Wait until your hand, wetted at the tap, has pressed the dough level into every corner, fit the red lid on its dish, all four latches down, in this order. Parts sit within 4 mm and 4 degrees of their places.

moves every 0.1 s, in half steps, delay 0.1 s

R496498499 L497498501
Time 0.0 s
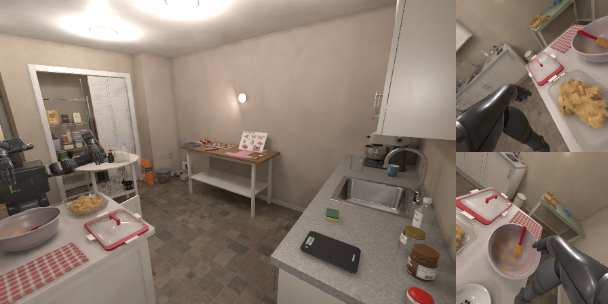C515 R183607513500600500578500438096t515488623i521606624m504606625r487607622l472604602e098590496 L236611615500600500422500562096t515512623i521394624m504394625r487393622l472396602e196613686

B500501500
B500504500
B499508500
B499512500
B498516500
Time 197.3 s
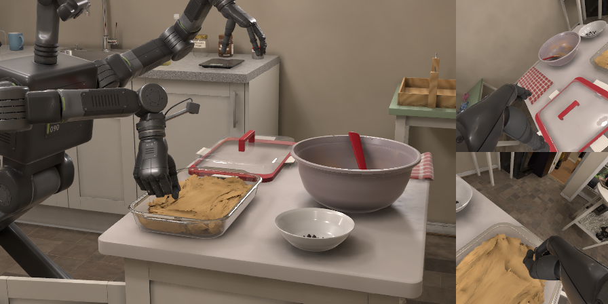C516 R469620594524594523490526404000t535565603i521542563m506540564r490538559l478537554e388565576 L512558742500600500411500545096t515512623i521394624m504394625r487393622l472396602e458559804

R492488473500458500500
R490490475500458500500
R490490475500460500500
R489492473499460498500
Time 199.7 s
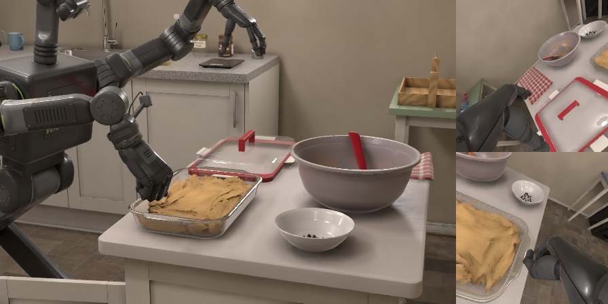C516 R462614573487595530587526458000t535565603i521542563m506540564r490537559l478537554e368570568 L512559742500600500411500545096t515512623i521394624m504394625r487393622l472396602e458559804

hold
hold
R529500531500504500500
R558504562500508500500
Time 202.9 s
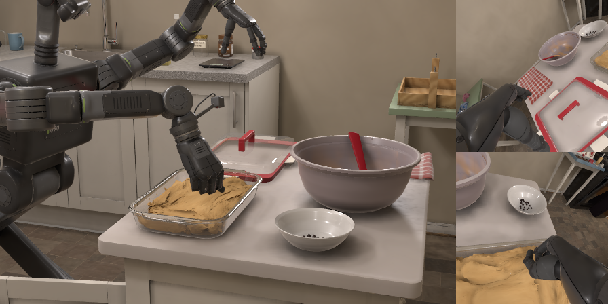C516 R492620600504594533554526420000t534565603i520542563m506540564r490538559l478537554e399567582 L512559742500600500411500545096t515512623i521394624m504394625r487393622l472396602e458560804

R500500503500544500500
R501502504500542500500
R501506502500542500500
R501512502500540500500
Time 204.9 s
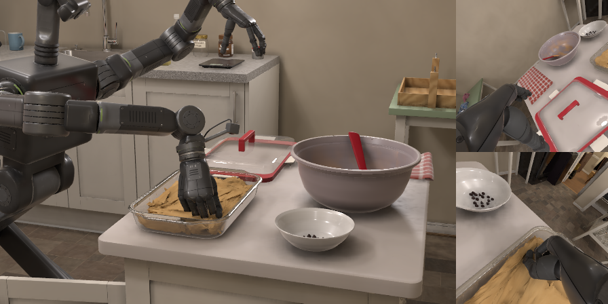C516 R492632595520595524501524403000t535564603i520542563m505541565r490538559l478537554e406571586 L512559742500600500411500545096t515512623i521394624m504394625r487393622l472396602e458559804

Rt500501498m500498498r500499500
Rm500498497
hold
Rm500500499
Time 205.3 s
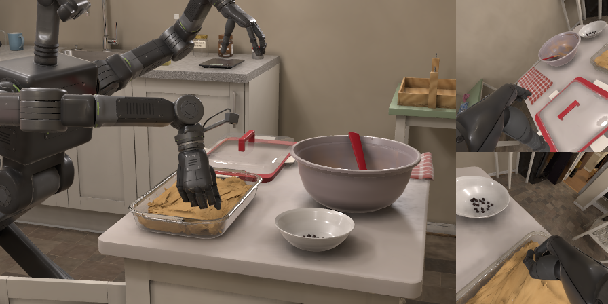C516 R492627595521594525502526403000t534565602i520542563m505540565r490538559l478537554e405568586 L512558742500600500411500545096t515512623i521394624m504394625r487393622l472396602e458560804

R498500497
R498500497
R498500497
hold
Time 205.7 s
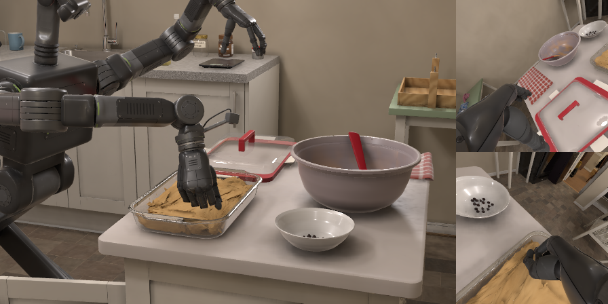C516 R492627595521594526502526403000t534565602i520542563m505540564r490538559l478537554e405568586 L512558742500600500411500545096t515512623i521394624m504394625r487393622l472396602e458559804

hold
hold
hold
hold
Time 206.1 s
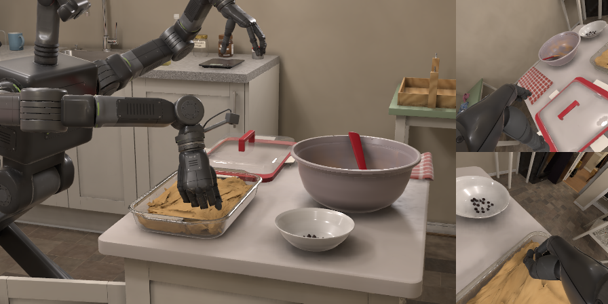C516 R492627595521594526502526403000t534565602i520542563m505540564r490538559l478537554e405568586 L512558742500600500411500545096t515512623i521394624m504394625r487393622l472396602e458560804

R497494500500502500500
R493472498500510500500
R489450499500520500500
R489456499500528500500e508472514
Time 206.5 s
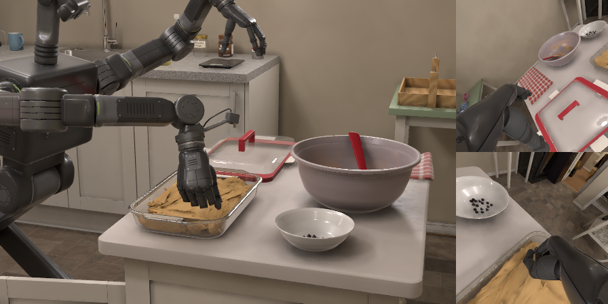C516 R492626595521594525499526403000t535565602i520542563m505540564r490538559l478537554e405568586 L512559742500600500411500545096t515512623i521394624m504394625r487393622l472396602e458560804

R487488500500532500500
R490534497500528500500
R492572496500520500500
R497588492500510500500
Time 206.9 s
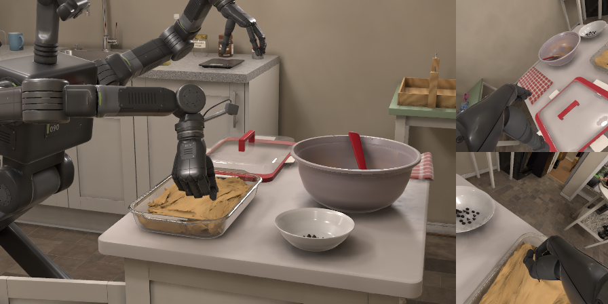C516 R490623594526594521481526405000t535565602i520542563m505540564r490538559l478537554e406565588 L512559742500600500411500545096t515512623i521394624m504394625r487393622l472396602e458559804

R497580487500504500500
R498554484
R494538482
R496536478
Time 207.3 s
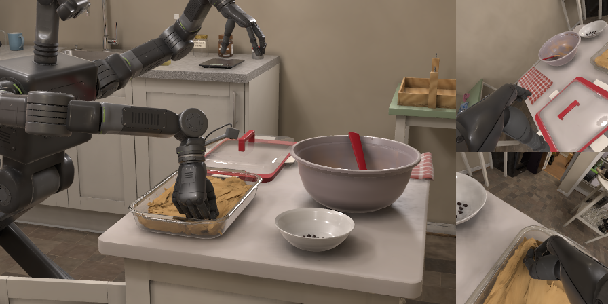C516 R490635593527594518477525406000t535565600i520542563m505540563r490537559l478537554e407571588 L511558742500600500411500545096t515512623i521394624m504394625r487393622l472396602e458559804

R496534475m500501502r500501500
R496534472
R495532474t499501502
R496532475t499501503m500502503r499501502
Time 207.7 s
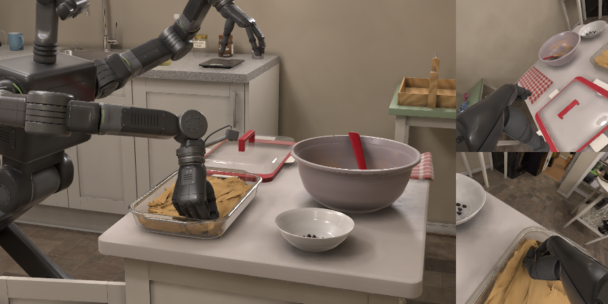C516 R490635591527595517477524406000t535564600i520542563m505539562r490537557l478537554e408572588 L511559743500600500411500545096t515512623i521394624m504394625r487393622l472396602e458559804

R496524478t499502503m500502504
R494486479t499502503
R489444486m500502504r500501503
R463434514t499503501
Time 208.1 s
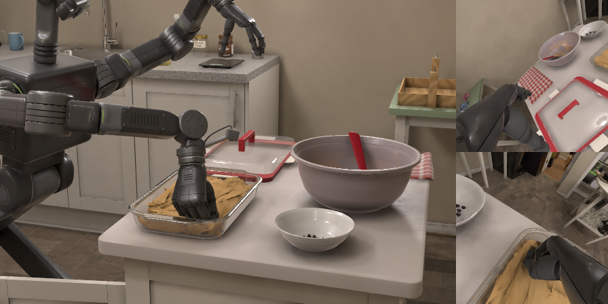C516 R490635590527595517477524406000t534564602i520542563m505540563r490538558l478537554e407572588 L511559743500600500411500545096t515512623i521394624m504394625r487393622l472396602e458559804

R434446556t499504499m500501500r501500500
R412486583t500501499m500499498r500499499
R417516579t500500499
R441554548t500501497
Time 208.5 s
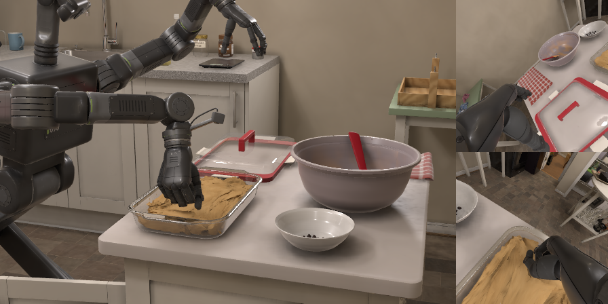C516 R480626597527594519476525406000t534565605i521542563m505541565r490538559l478537554e400566583 L512558741500600500411500545096t515512623i521394624m504394625r487393622l472396602e458559804

R467578513t500500498e495530491
R481566492t500501498
R480542487
R478538484
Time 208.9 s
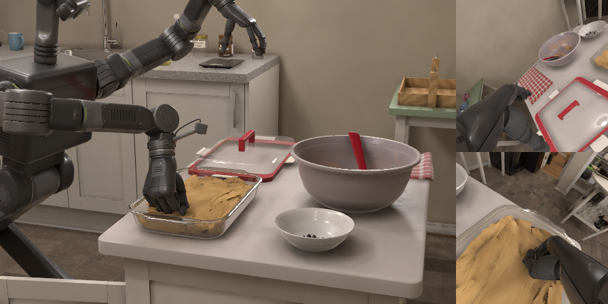C516 R473635603528594518477525406000t536565601i521542563m505540563r490537559l478537554e398569581 L511558742500600500411500545096t515512623i521394624m504394625r487393622l472396602e458559804

R478536481
R478536481t496502502m500501502r500501500
R478534481
Rt494503502r500501501
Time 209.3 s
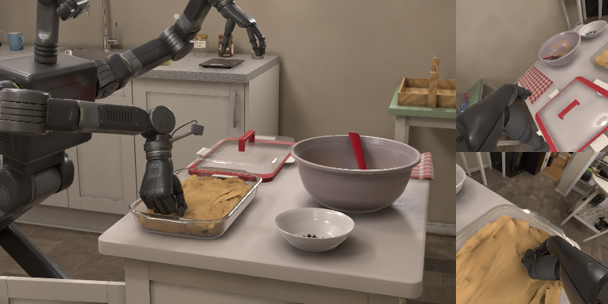C516 R471635602528594517478524405000t538563601i521542563m505539562r490537558l478537554e396569580 L511559743500600500411500545096t515512623i521394624m504394625r487393622l472396602e458559804

R482528486t494504501m500502503
R483488488t493505501
R485450487t492506500m501502504
R489446489t492506499
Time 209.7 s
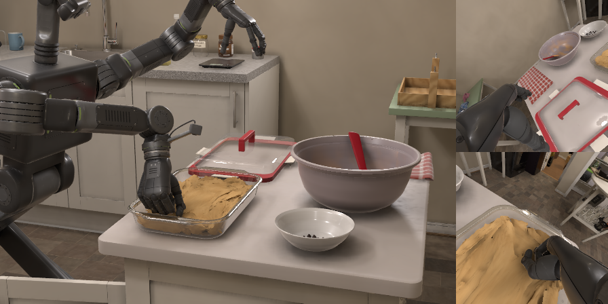C516 R470634602527595518478524405000t537563603i521542563m505540563r490538558l478537554e395568579 L512559742500600500411500545096t515512623i521394624m504394625r487393622l472396602e458559804

Rt498503498m500499500
R496488505t502500498m500499498
hold
Rt502500498m500500499
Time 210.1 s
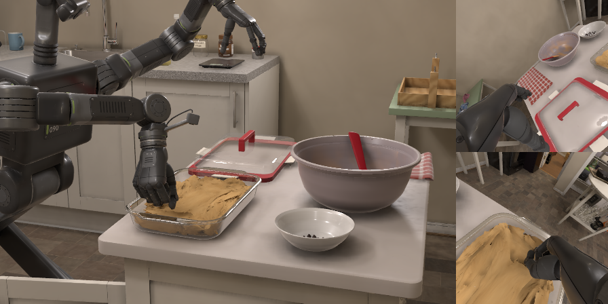C516 R468628600526594519477526406000t532565604i520542563m506540565r490538559l478537554e393565578 L511558741500600500411500545096t515512623i521394624m504394625r487393622l472396602e458559804

hold
hold
hold
hold
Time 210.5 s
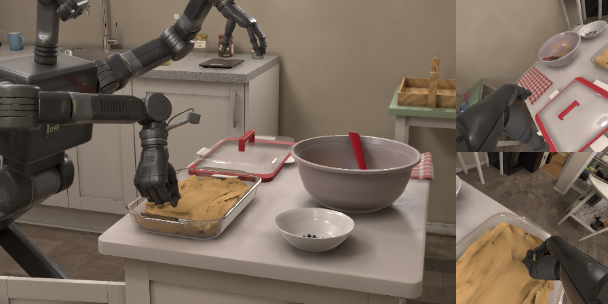C516 R469628600526594520477526406000t535564602i521542563m506540564r490538559l478537554e393565578 L512558742500600500411500545096t515512623i521394624m504394625r487393622l472396602e458559804

R492476506500486500500
R489456511500472500500
R485456514500460500500
R489476511500460500500
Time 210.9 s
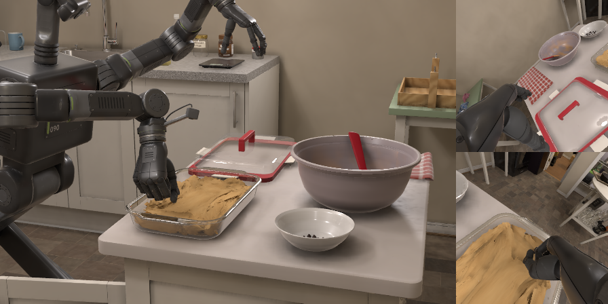C516 R468624601525594522485526405000t535564602i521542563m506540564r490538559l478537554e391564578 L512559742500600500411500545096t515512623i521394624m504394625r487393622l472396602e458559804

R490490510500460500500
R493492510502460499500
R493496510502460499500e477498490
R493496510500460500500
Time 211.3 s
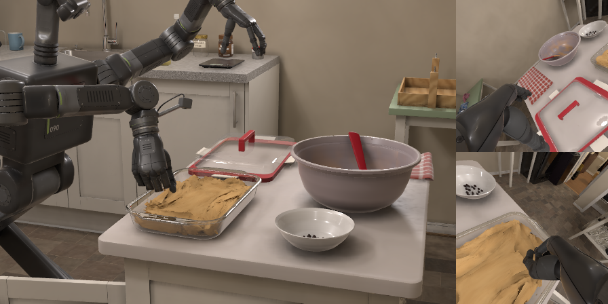C516 R466620604518594527511526404000t535564602i521542563m506540564r490538559l478537554e386563575 L512559742500600500411500545096t515512623i521394624m504394625r487393622l472396602e458559804

R493498510500460500500
R493500510500460500500
R492502509502460499500
R492504509500460500500
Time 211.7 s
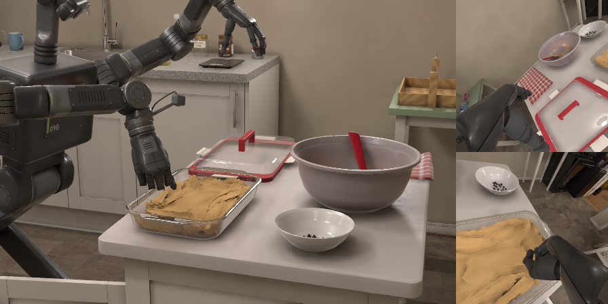C516 R465620606510595531536526410000t535564602i521542563m506540564r490538559l478537554e382563574 L512559742500600500411500545096t515512623i521394624m504394625r487393622l472396602e458559804

R493508510500460500500
R494514512500460500500
R495536509502466499500
R492558506502474499500
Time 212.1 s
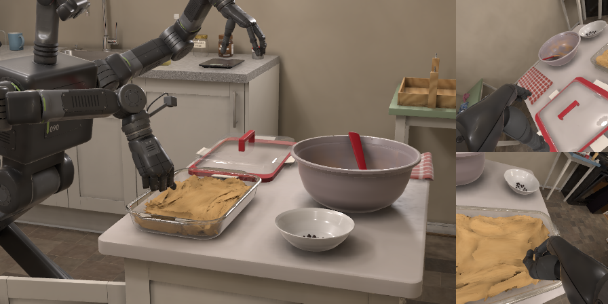C516 R464622609501595532559526423000t535564602i521542563m506540564r490538559l478537554e379565572 L512559742500600500411500545096t515512623i521394624m504394625r487393622l472396602e458559804

R490578500500484500500
R488580494e495532494
R486560488e490524493
R481540485e485512494
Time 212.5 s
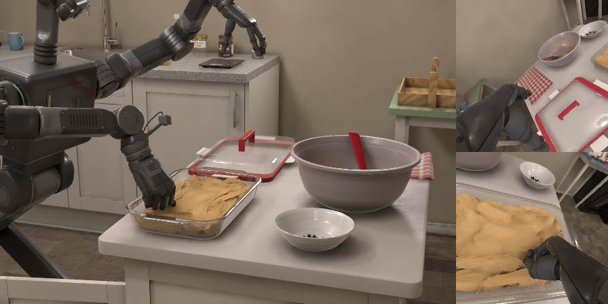C516 R462634609497595533569525432000t535565600i521542563m506540564r490538559l478537554e378571571 L512558742500600500411500545096t515512623i521394624m504394625r487393622l472396602e458559804

R478536481t498500503
R477534480
R476534478t497499504
R476534478t496499505
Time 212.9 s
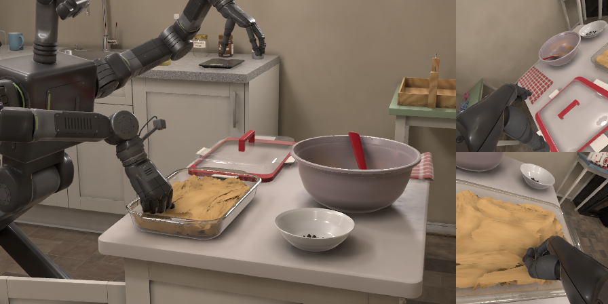C516 R461635608500595531570522432000t537566598i521542563m505540563r490538558l478537554e376572570 L511559743500600500411500545096t515512623i521394624m504394625r487393622l472396602e458559805

hold
R481526482t495498506
R482486483t494497506
R483448485506506508500t494497507
